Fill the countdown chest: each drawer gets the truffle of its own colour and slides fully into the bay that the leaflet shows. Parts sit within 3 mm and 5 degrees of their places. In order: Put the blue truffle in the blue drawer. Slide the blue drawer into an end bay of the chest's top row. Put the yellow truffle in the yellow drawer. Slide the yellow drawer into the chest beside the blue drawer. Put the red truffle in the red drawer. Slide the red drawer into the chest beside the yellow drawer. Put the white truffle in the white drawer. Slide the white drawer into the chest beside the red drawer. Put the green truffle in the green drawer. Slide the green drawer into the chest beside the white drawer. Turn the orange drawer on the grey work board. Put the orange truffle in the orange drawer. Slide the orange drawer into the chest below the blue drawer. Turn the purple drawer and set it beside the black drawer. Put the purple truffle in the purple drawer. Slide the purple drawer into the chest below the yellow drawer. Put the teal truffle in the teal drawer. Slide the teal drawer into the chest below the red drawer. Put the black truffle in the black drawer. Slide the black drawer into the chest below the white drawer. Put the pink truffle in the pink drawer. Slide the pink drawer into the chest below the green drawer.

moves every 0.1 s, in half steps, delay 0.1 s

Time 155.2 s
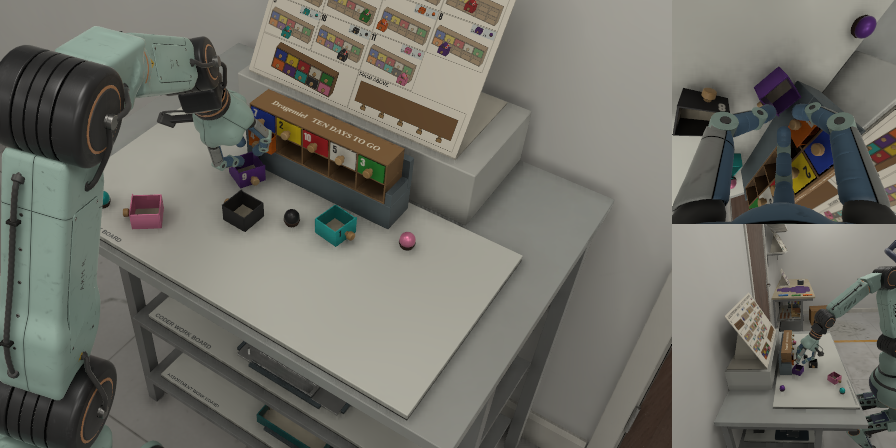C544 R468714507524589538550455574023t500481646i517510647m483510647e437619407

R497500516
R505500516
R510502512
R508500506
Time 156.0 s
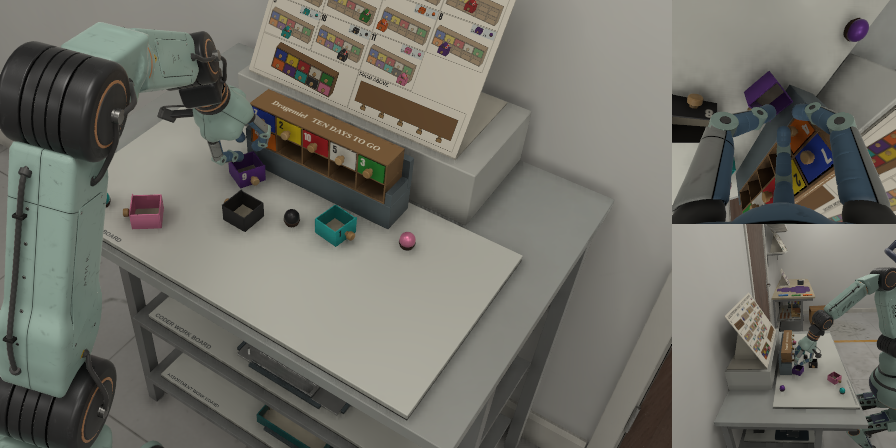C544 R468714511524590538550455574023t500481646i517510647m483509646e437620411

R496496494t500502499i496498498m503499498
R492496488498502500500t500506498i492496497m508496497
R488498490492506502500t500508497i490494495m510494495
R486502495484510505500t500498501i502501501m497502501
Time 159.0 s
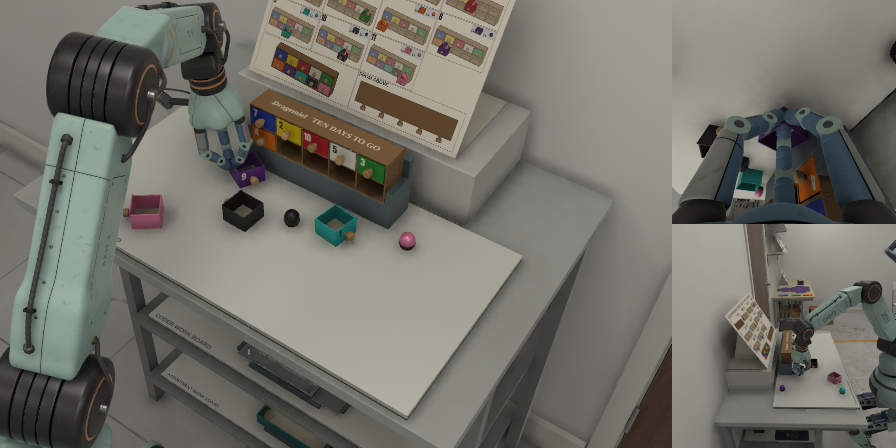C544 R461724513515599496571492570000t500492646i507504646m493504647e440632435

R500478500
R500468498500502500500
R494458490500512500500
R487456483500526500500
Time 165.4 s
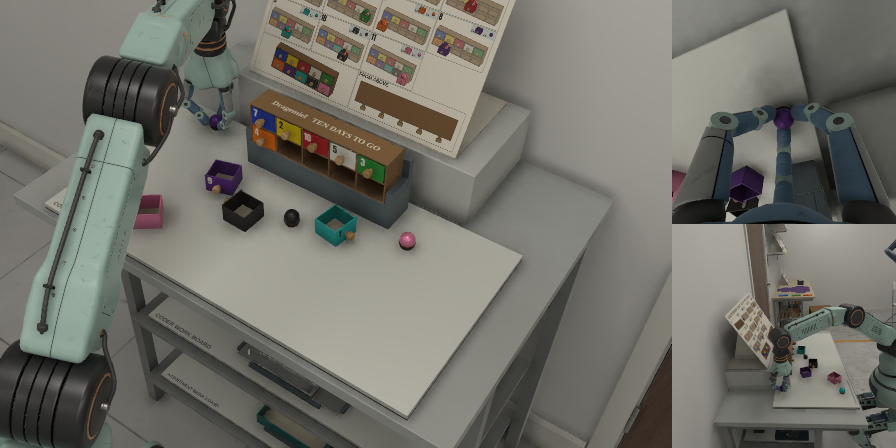C544 R451726545500600500599500513021t500481646i516509646m484509646e440655459

R498468496t500506498i492496496m508495496
R489450484t500505498i493496497
R479444469500498500500i494497497m507496496
R466456449500496500500t500505498m507496497
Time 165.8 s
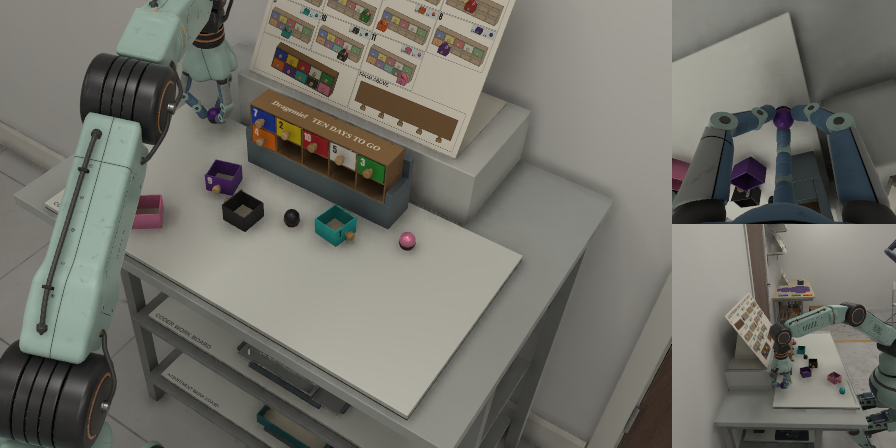C544 R451722545500600500599500513021t500481646i516509646m484509646e439652457

R459476432498496500500
R469490421498494500500m506496497
R493498416500494502500i494497498
R526500411500494502500
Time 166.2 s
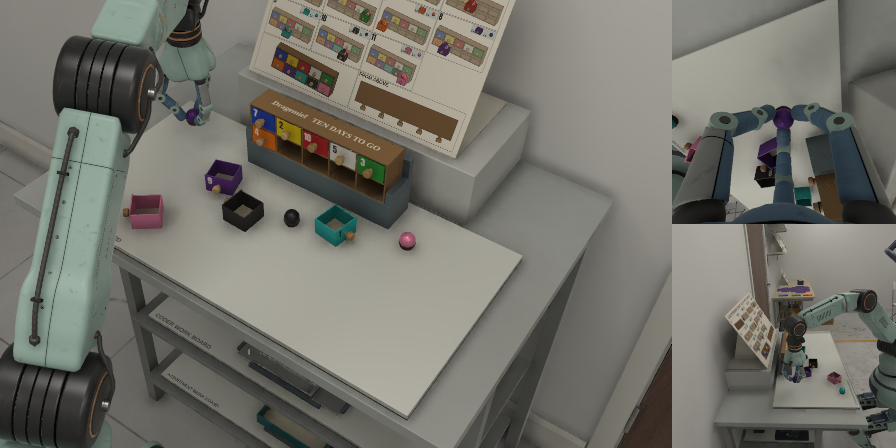C544 R443714530501600500599499517021t500481646i516509646m484509646e437638444

R553500414498494500500i495497498
R565506421498494500500
R563514432498494500500
R542522458
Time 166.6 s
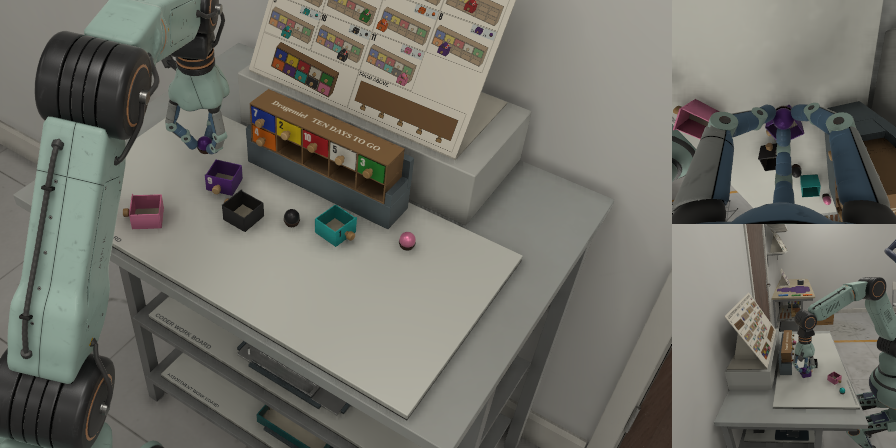C544 R453715512500600501598500521021t500481646i516509646m484509646e439628428

R521524479498498500500
R506516494
hold
R500500500
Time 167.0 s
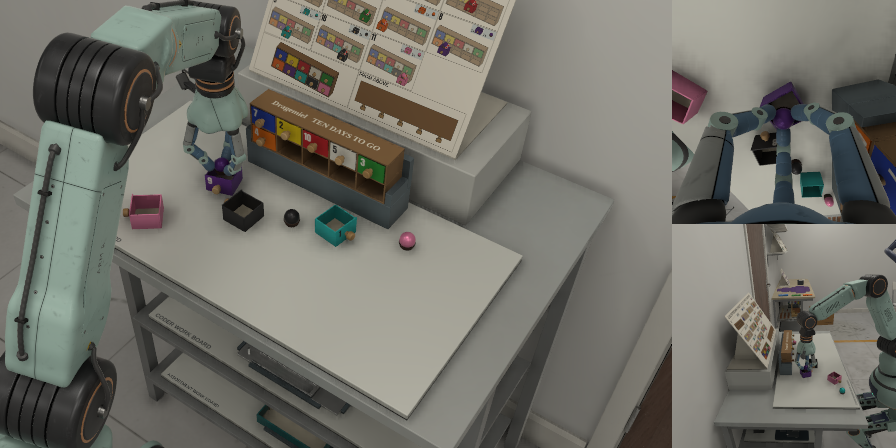C544 R459719505499600500597501523021t500481646i516509646m484509646e441626425

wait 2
R500506500t500504499i495498498m505497498
R500510498
Rt500503499i496498498m504498498
R500502500
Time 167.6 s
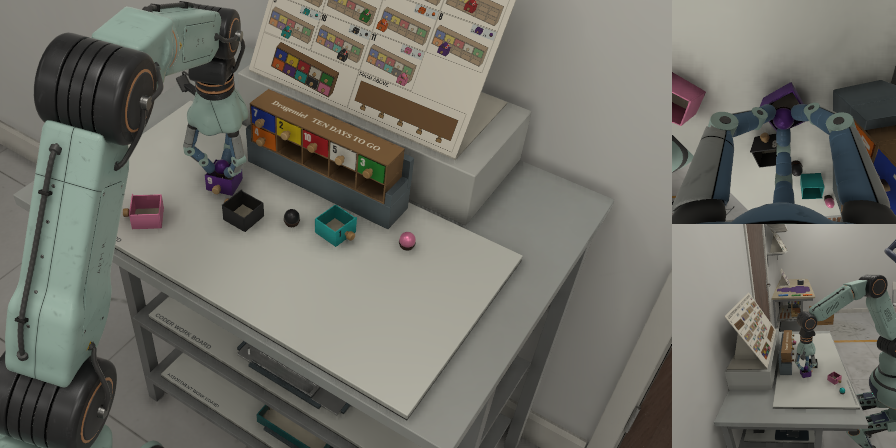C544 R459720505500600500597500523022t500480647i516509646m484509647e441627426

Ri497498499
hold
Rt500502499i498499499m503498499
Rt500501500i499500500m501499500
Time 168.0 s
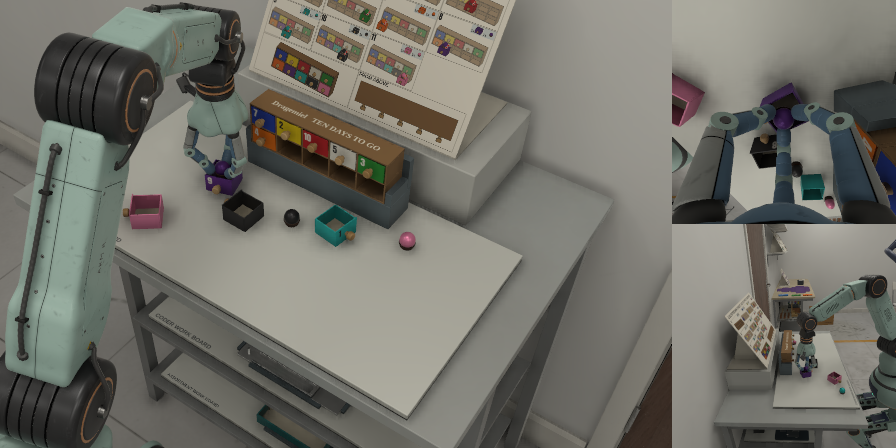C544 R459720505500600500597500523022t500480647i517509647m484509646e441627426

Rt500499500i501501500m499500500
Rt500497500i502502500m497501500
hold
Rm498501500
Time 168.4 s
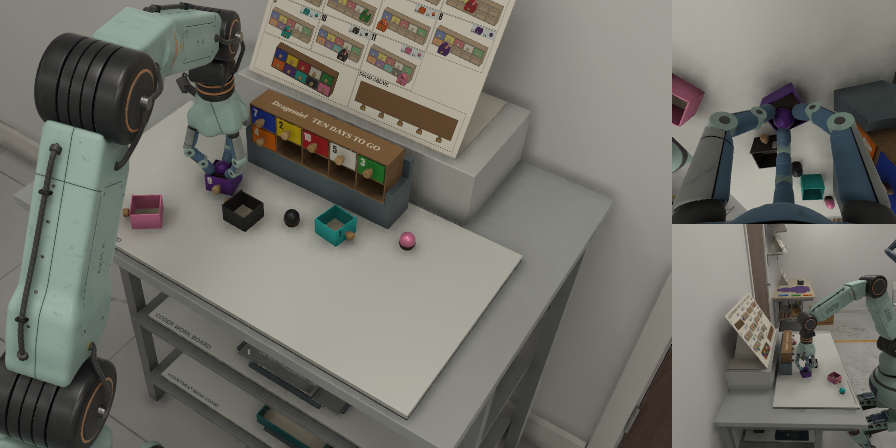C544 R459720505500600500597500523025t500479647i518510647m482510647e441627426

Rt500499500
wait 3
R500494500t500505500i495497500m505498500
R500486498500502500500
R500484496500508500500t500505500m505498500
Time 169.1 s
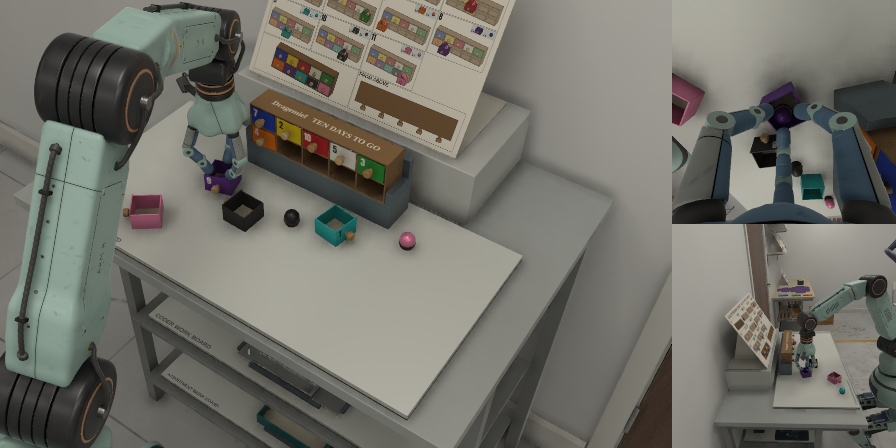C544 R459720505500600500597500523026t500478647i518511647m481510647e441627426

R502486496500514500500t500505500i495497500m505497500
R504494496500520500500t500505500i495497500m505497500
R506502496500520500500t500505500i495497500m505497500
R504508496500514500500i498499499m502499499
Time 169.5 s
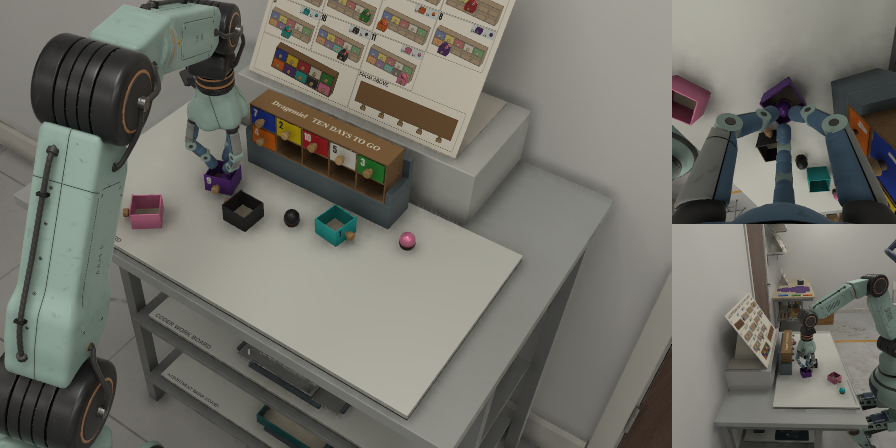C544 R459717505500600500599500516014t500484647i513508647m487508647e441626424

R502512496500508500500t500503498i495497497m505497497
Rt500501500i499499500m501500500
R500504500t500503499i496497498m504498498
Rt500505498i493496497m507496497
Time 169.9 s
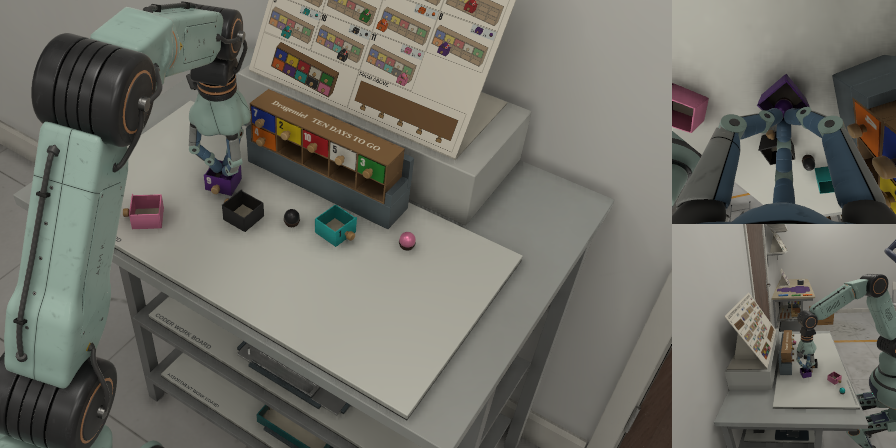C544 R460719504500600500600500506003t500489645i508504645m492505645e441626424

R500500502t500507496i490494494m510494494
Rt500506497
Rt500499501i500501501m499501501
Rt500500501i498500500m501500500
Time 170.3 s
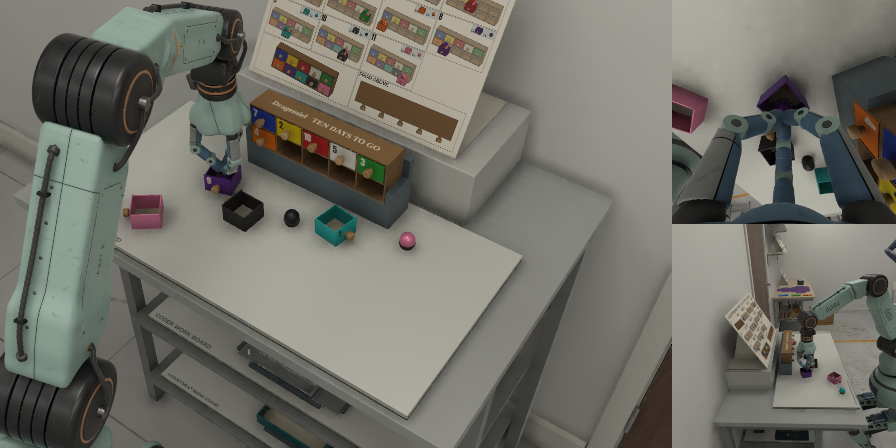C544 R460719504500600500600500506000t500491646i507503646m493504645e441626425

Rt500501500i498500499
R500502500t500500501i502502501m499501501
R500512498
R500520498m499501501
R500514500
hold
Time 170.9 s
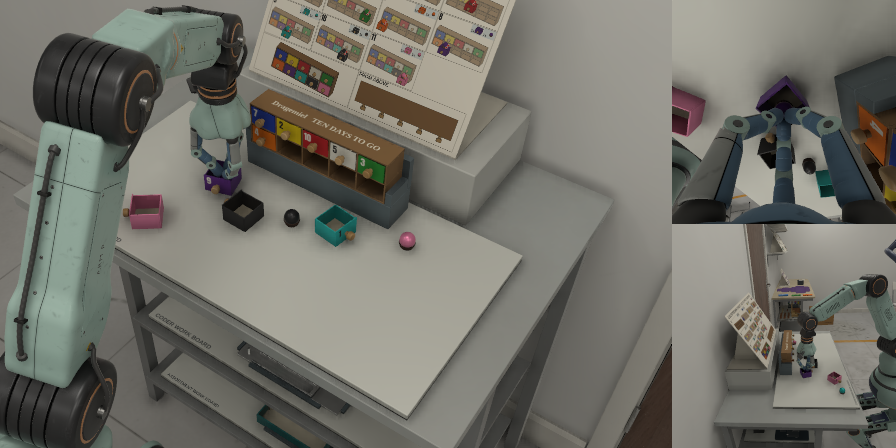C544 R460721504500600500600500506003t500490647i508505647m492504646e441626425

R496504504m499501501
R494504508m498501501
R494506508
R494506508
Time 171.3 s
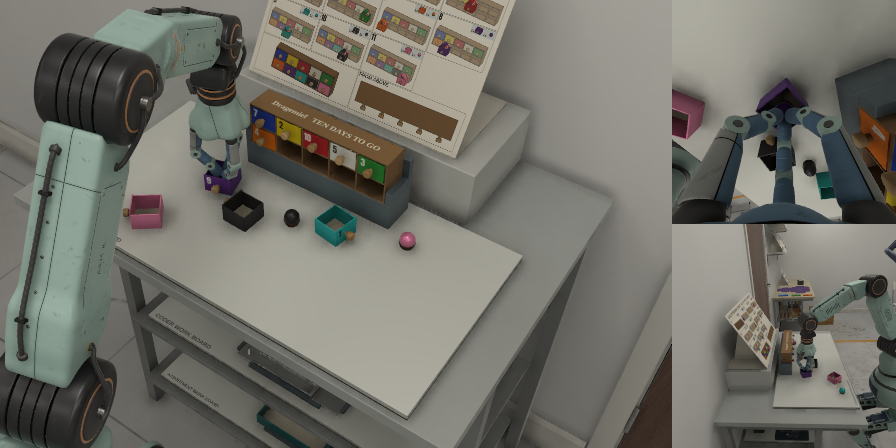C544 R459721504500600500600500506003t500490647i509505647m492505646e441627426

hold
R498502502
R498490500
R498480502
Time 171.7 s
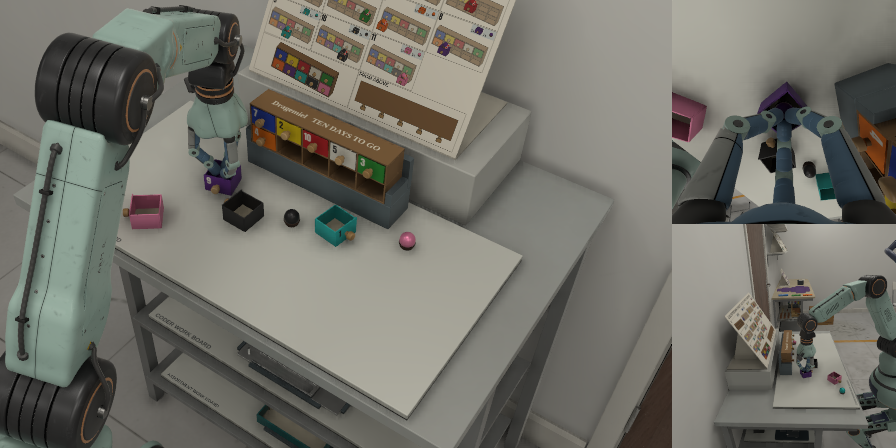C544 R459721505500600500600500506003t500490647i509505647m492505646e441627426

R500482500
hold
Rm501500500
hold
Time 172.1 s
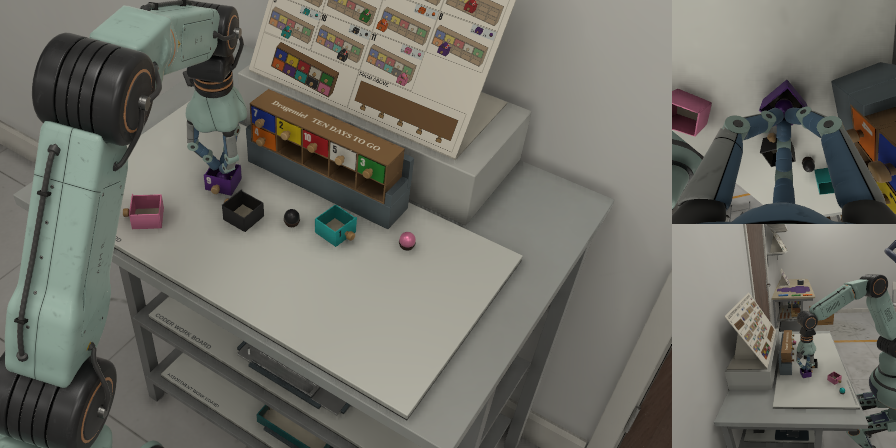C544 R458718505500600500600500506004t500490647i509505647m491505647e441626425

Rt500494500i505503500m496502500
R500494500t500485500i513507500m488507500
R500490500
R498490498504490498500
R496494492508478496500
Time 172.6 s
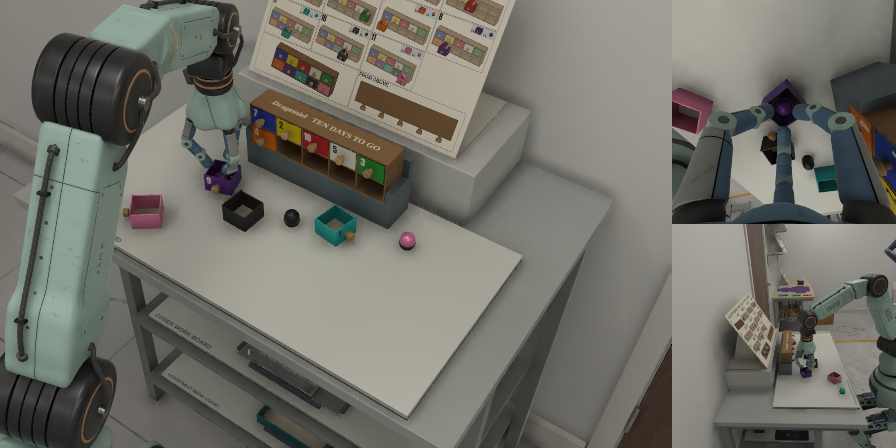C544 R458717505500600500600500506025t500478647i518510647m483510647e440626425

R495494484512458492500i501501500m498501500
R493494478516440489500
R491494476521430485500
R491494474521426481500
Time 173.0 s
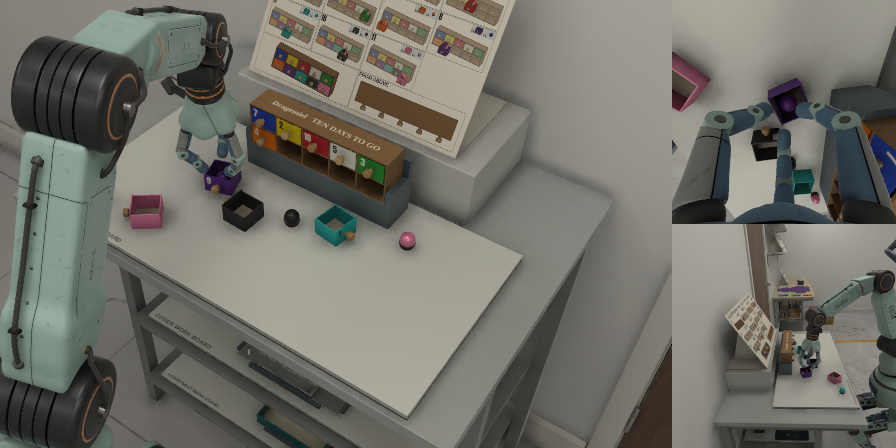C544 R457716502504599510593493535033t500475647i521512647m479512647e439622417

R491496472519426477500
R491502472519426475500
R491512474515432473500
R493522478513442473500
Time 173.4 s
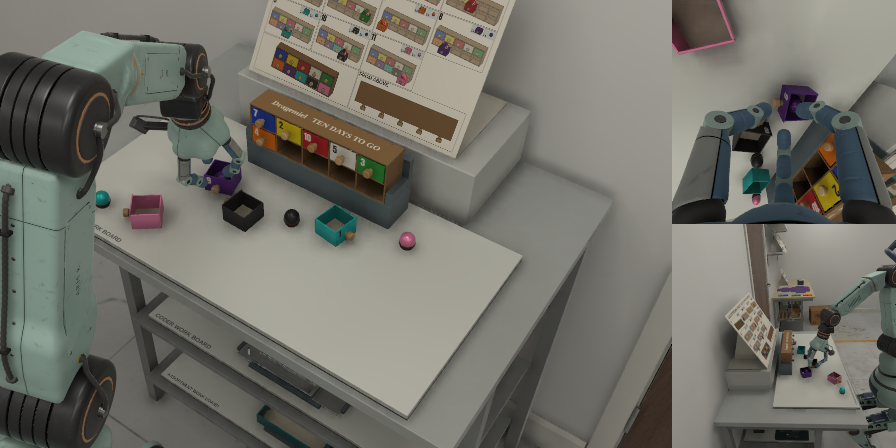C544 R455716496509595531552469580033t500475647i521512647m479512647e435618402

R494528488509462480500
R498528494504482492500
R500518498
R500506498500498500500
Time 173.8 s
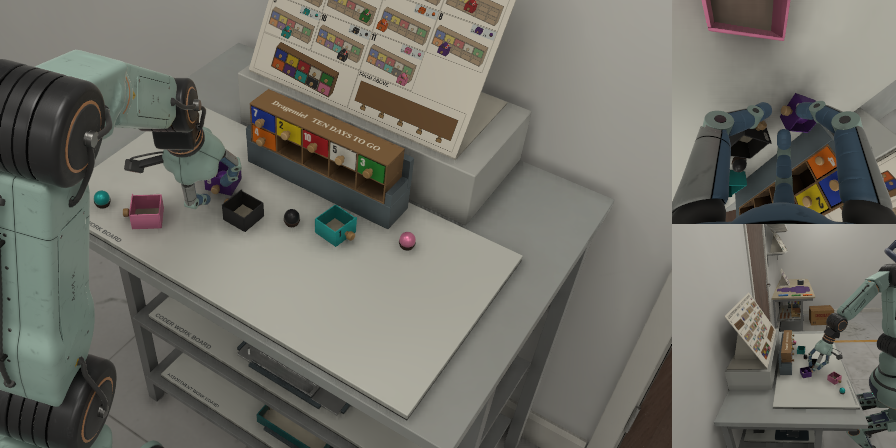C544 R455722494511591539526459588033t500475647i521512647m479512647e434617397

hold
hold
hold
R500512504t500506500i495497500m505497500
R502524508500502500500
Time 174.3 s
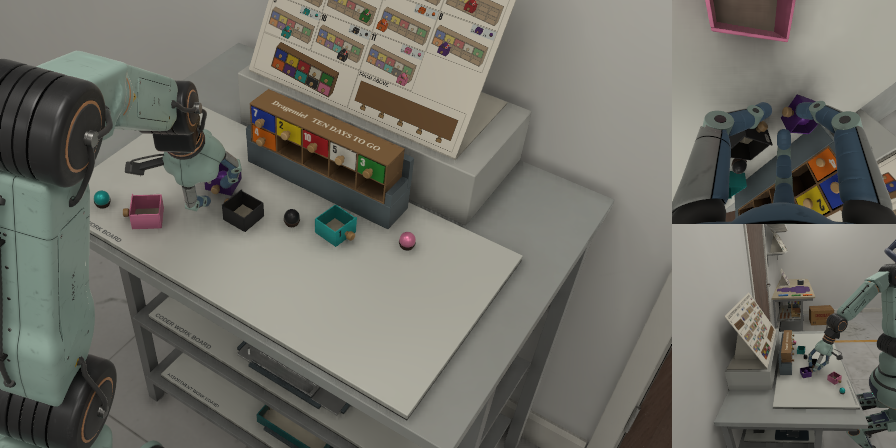C544 R455722494511591539526459588033t500475647i521512647m479512647e434617398

R502522508t500506500m505497500
R502514504t500506500i495497500m505497500
R500510502t500506500i495497500m505497500
R500506502t500506500i495497500m505497500
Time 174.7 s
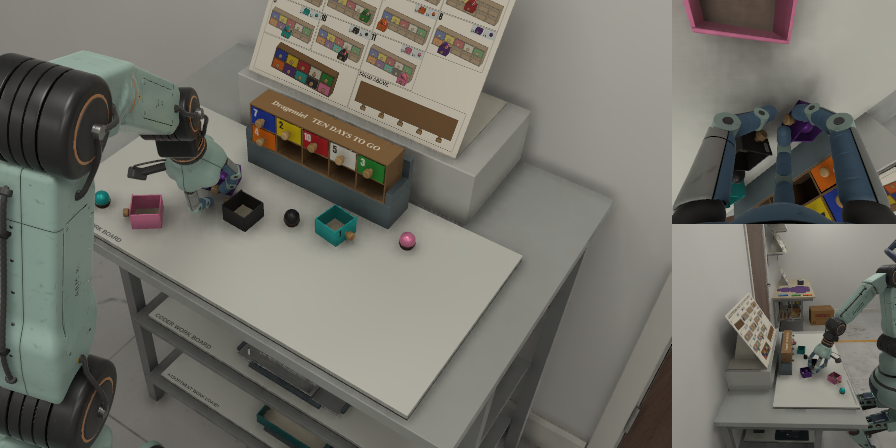C544 R455726495511591539527460587020t500483647i516509647m484509647e435617401

R500502502t500506500i495497500m505497500
Rt500506499i499500499m501500499
Rt500506500
Rt500504500i497499499m503499499
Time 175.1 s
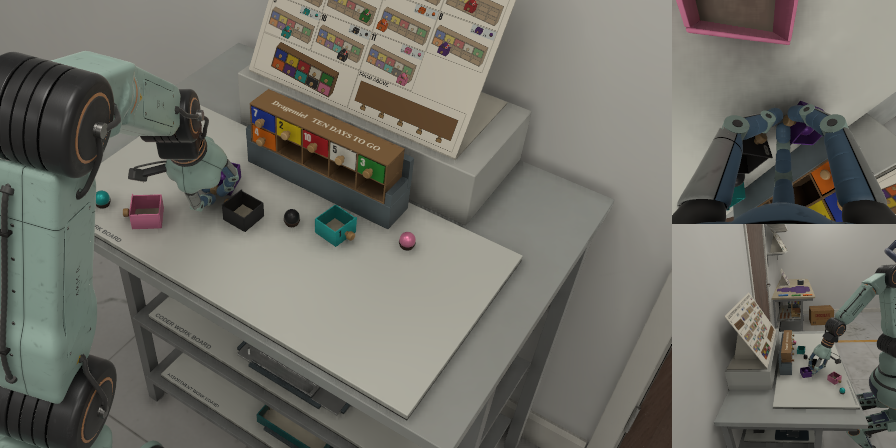C544 R455727495511591539527459587009t500491647i513507648m487506648e435618402

Rt500502498i493496497m508496497
Rt500504496i489494495m512494495
Rt500505496i486493493m514493493
hold
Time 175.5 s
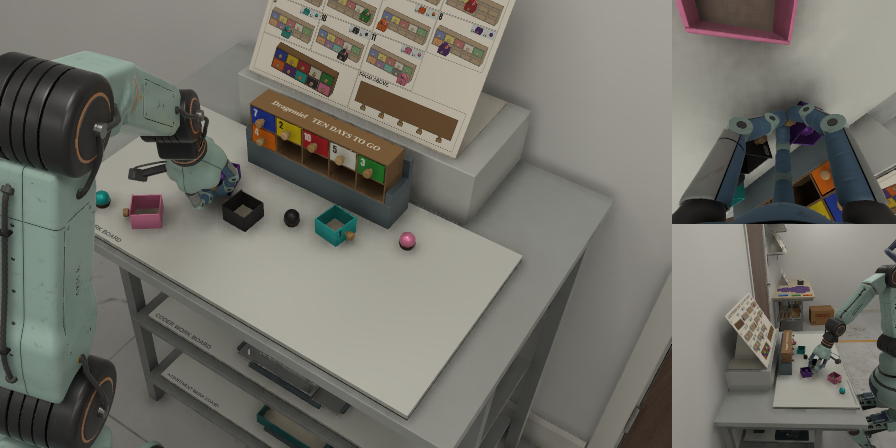C544 R455727495511591539527459587005t500495645i512505647m488505647e435618402

hold
R500496500
R500490500
R502478500i487496494
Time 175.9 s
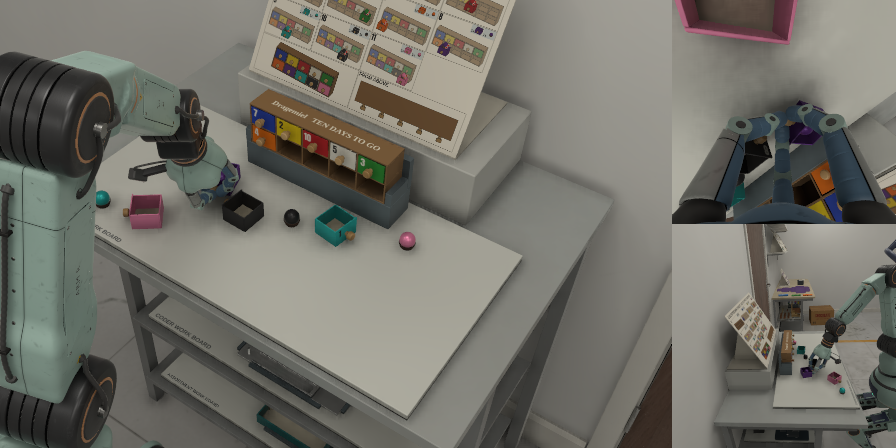C544 R455727496511591539527459587004t500496644i512504647m488504647e435618402

R504466498500502500500m514496493
R514454493500506498500
R524448489502512498500i487496493
R539460482502522500500
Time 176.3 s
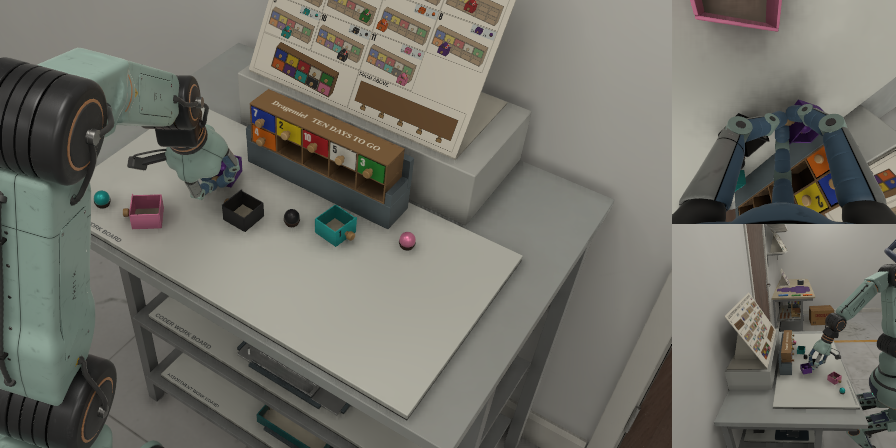C544 R457719495513591539528459587003t500496644i512504647m488504647e434617397

R553476476504528500500
R563490481504530498500
R564496491502528496500
R552498506500518498500
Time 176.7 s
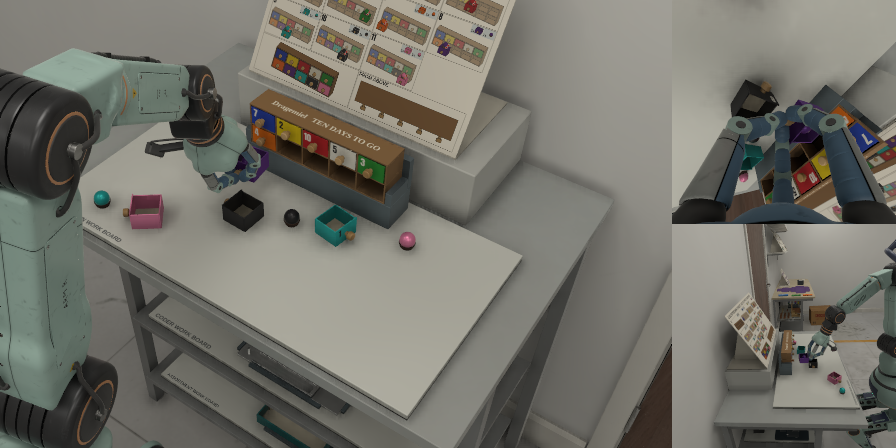C544 R467713491520590538544457579003t500496644i512504647m488504647e432616393

R533498515500510498500
R516500513
hold
hold
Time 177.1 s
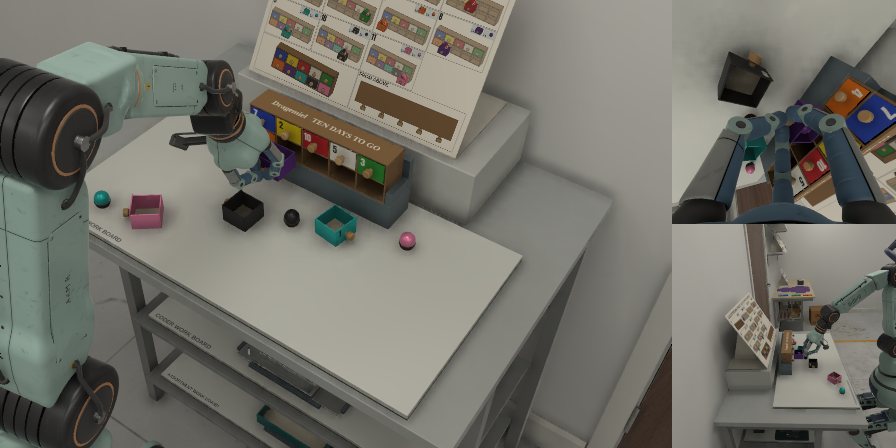C544 R475713493525590536550456574003t500496644i512504647m488504647e434617397

hold
hold
R506498506500498502500
R512498510498496504500
R515500517
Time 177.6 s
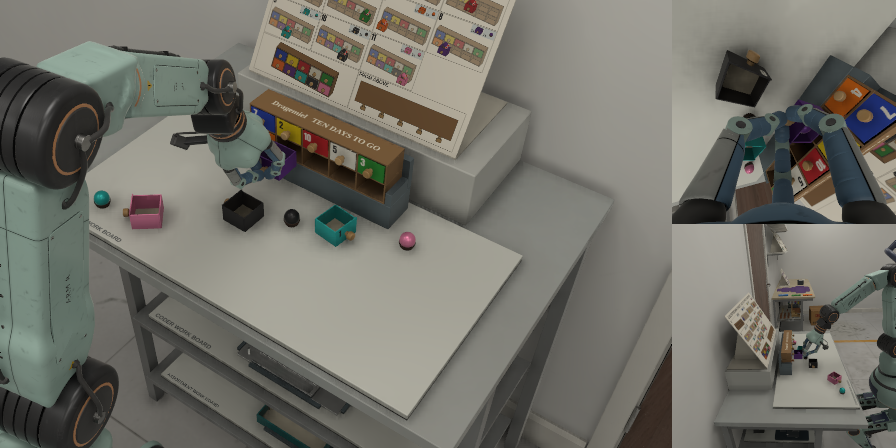C544 R476713493525590536550456575003t500496644i512504647m488504647e434617398

R515500523
R517500529
R517502529t500503498i486497493
R515500525
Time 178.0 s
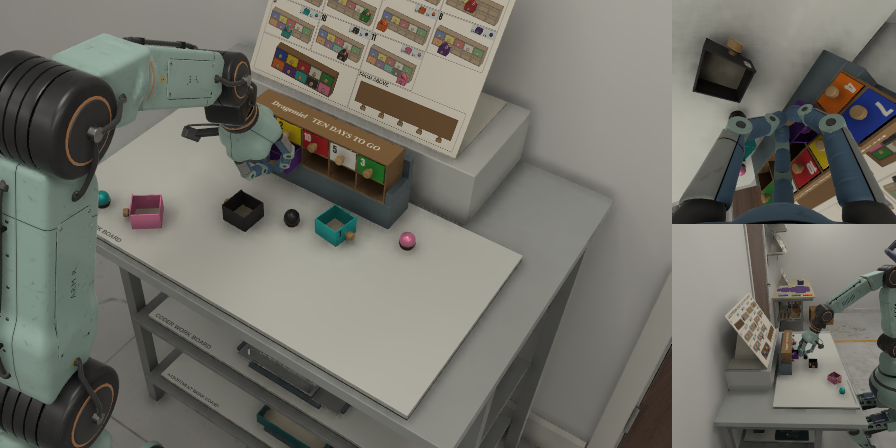C544 R479713498523591536550458576003t500496644i512504647m488504647e436618403

R511500516
R506502508m514497493
hold
hold
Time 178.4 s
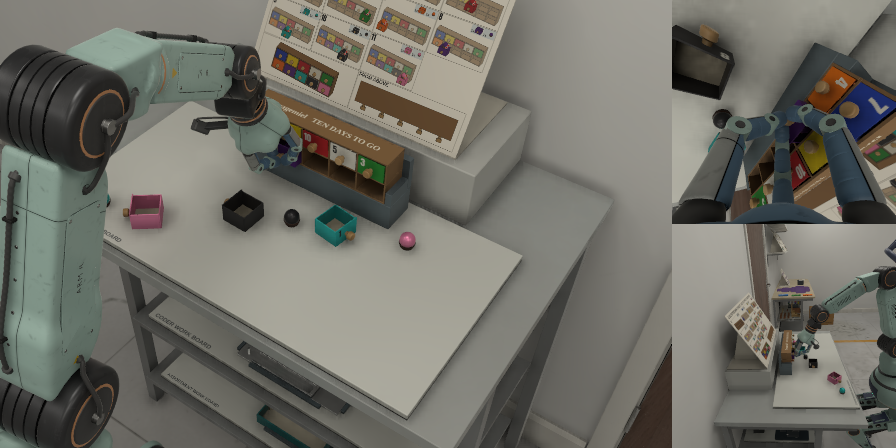C544 R482713502523591536550458576004t500495644i512504647m488504647e437619407

hold
Rt500502499i493498497m507498497
Rt500499500i499500500m501500500
Rt500498500i502501500m498501500
Rt500496500i503502500m497502500
Rt500490501i506505499m494505499
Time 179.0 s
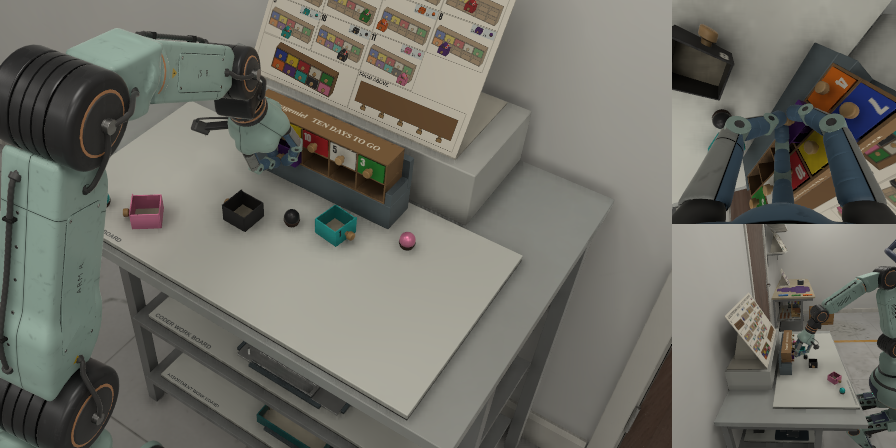C544 R482713502523591536550458576006t500495644i513505647m487504647e437619407

Rt500489502m495505500
Rt500491502i502503500m498503500
hold
R498500496m501501500
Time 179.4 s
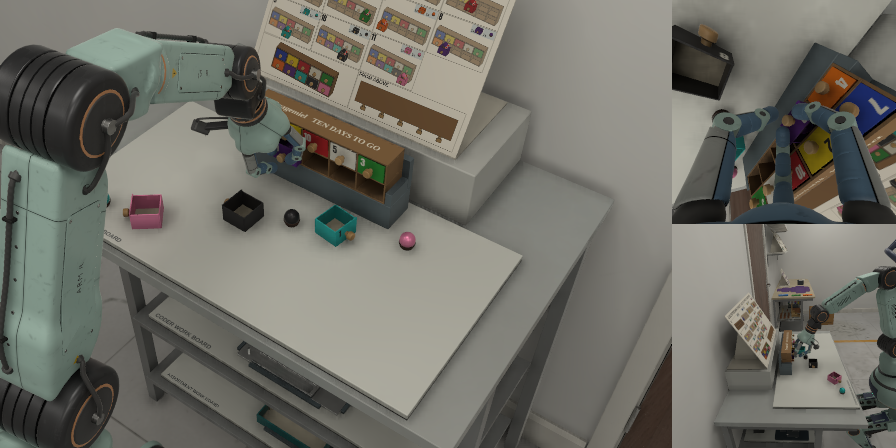C544 R482713502523591536550458576022t500483646i518509646m482509647e437619407

R492500488t500499500
R487500485t500499500
R480502491502500498500
R480504501504500498500
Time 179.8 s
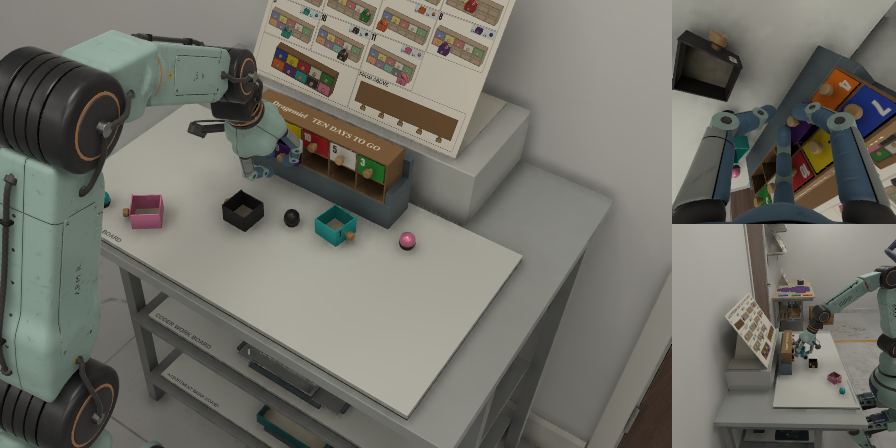C544 R480713500523591536550458576023t500481646i517509647m483510647e437618405

R484504507504500498500
R493504514
R505502518
R509500516
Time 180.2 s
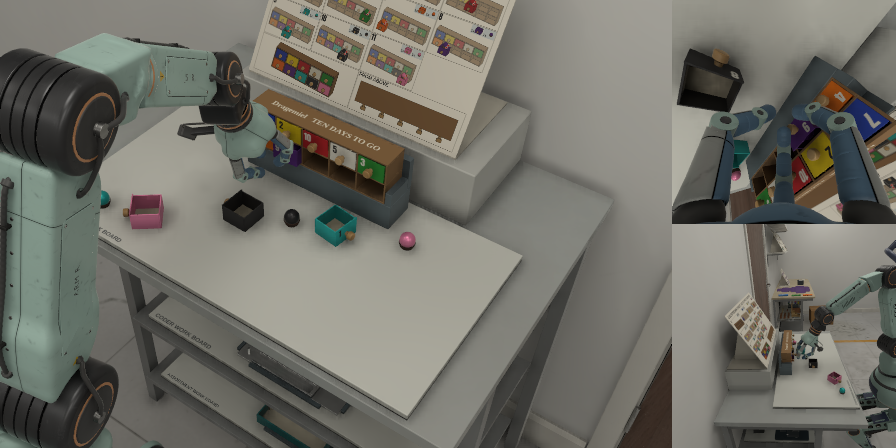C544 R477714501524589538549455575023t500481647i517509647m483510647e436618404

R508500510
hold
hold
hold
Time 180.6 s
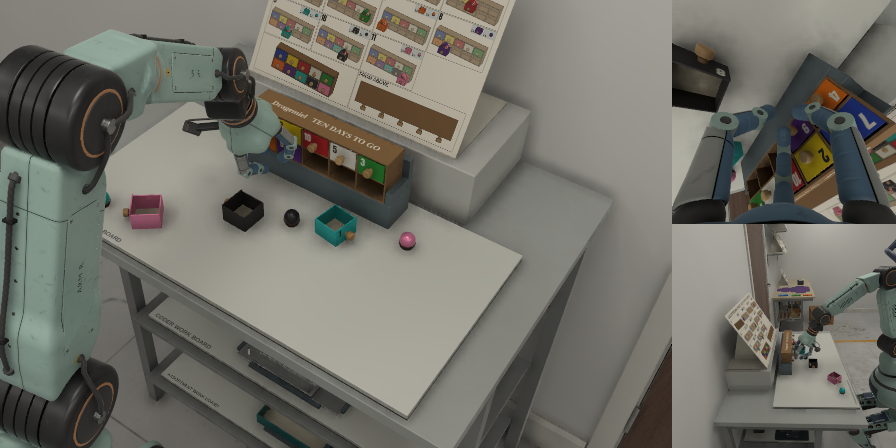C544 R479714504524589538549455575023t500481647i517509647m483509647e437619407

R496498494t500503499i496498499m504498499
R494496488t500506498i492496497m508496497
R503498484496500502500t500501500i499500500m501500500
R515500481492498504500t500498501m498501501
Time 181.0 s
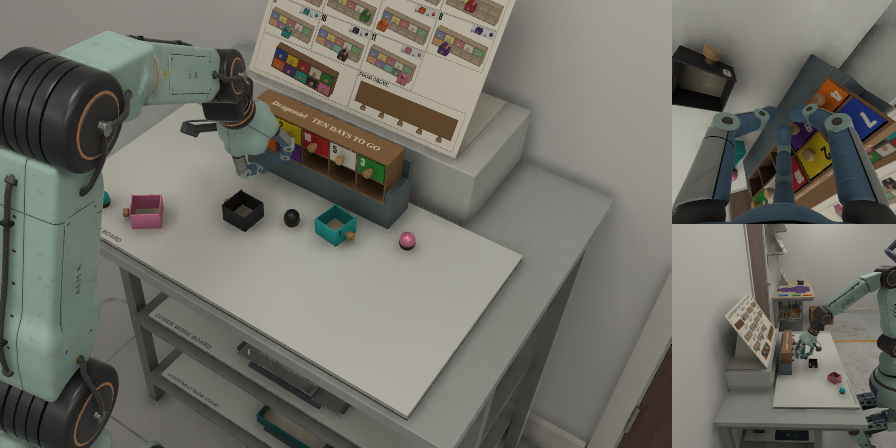C544 R478714502524589538549455575013t500484645i513507645m488507645e437618405

R531504467482496509500
R546506452475496513500i502501501
R554510442469494517500
R559512438467494519500
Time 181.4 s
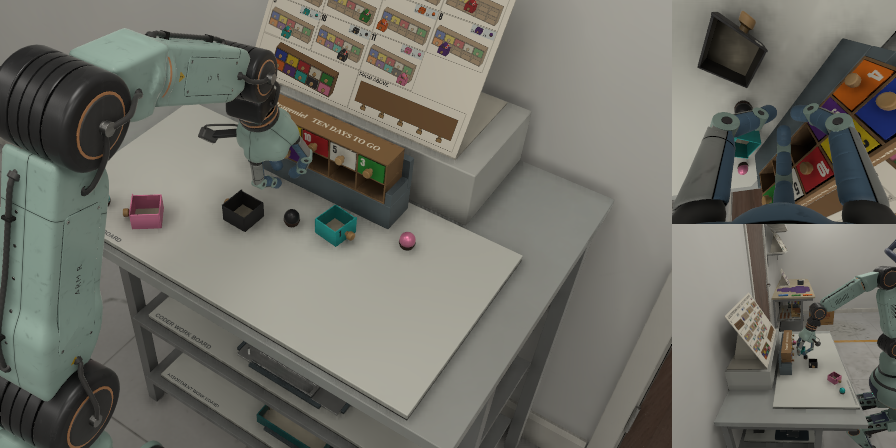C544 R484714495518594528550467580020t500482647i515509646m485509646e438619407

R556512442469494519500
R550514446471494517500
R536516461478496511500
R521516479486498505500
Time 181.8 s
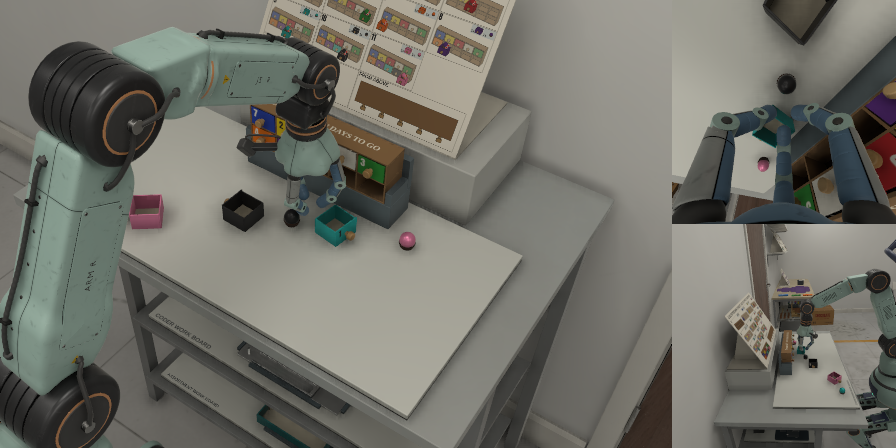C544 R496717481502600504548495588020t500482647i516509647m484509647e444622413

R508510490
R502502496498500500500
hold
hold
hold
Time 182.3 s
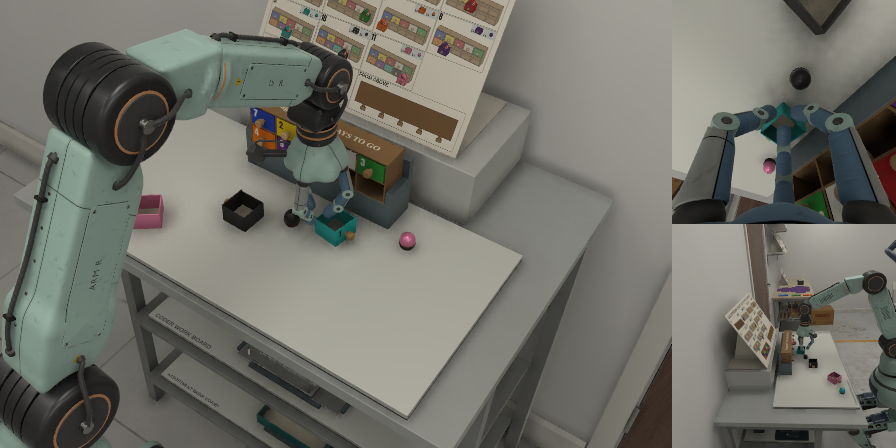C544 R498719478500600500547500588020t500482647i516509647m484509647e447624416

R502514500t500505500i495497500m504498500
R502528500
R502526500t500505500i495497500m505498500
R500518498t500505500i495497500m505497500
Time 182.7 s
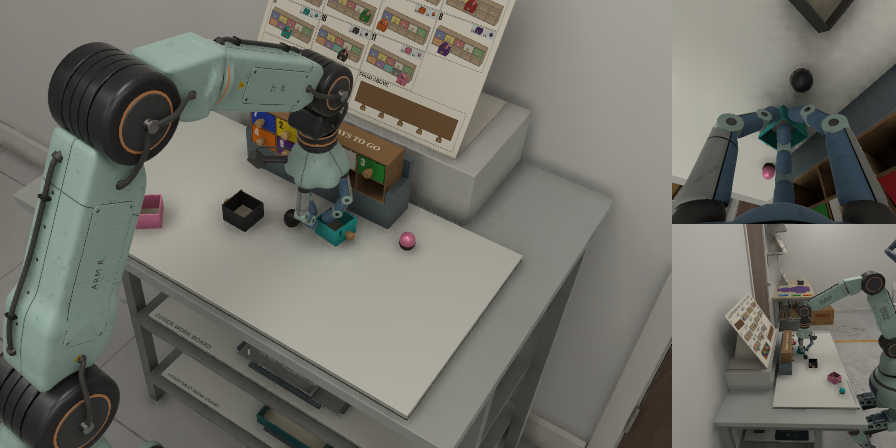C544 R499723478500600500547500588012t500486647i512507647m487507647e448625417

Rt500505500i495497500m504497500
R500502500t500505500i495497500m505497500
Rt500505500i495497500m505497500
Rt500502499i497498498m503499498
